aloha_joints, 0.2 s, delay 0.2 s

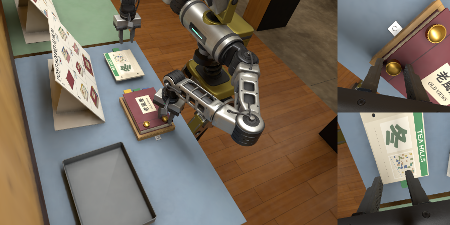R joints 115 69 -106 135 -78 89 -22, 307 -239 141, 0 0 -100, 100 -6 0, 40. L joints 90 56 -96 132 87 -86 -73, 323 185 70, 0 0 -100, 51 -86 0, 36. Torso joints 388. Base. Camera 759 708 906, -42 -49 -76, -86 49 16
[1.578, 0.980, -1.672, 2.299, 1.510, -1.495, -1.283, 0.33, 2.000, 1.196, -1.842, 2.352, -1.368, 1.554, -0.377, 0.36, 0.388, 0.000, 0.000, 0.000]

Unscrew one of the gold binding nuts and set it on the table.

[1.601, 0.978, -1.694, 2.297, 1.520, -1.486, -2.178, 0.33, 1.999, 1.196, -1.836, 2.352, -1.365, 1.557, -0.376, 0.36, 0.387, 0.000, 0.000, 0.000]
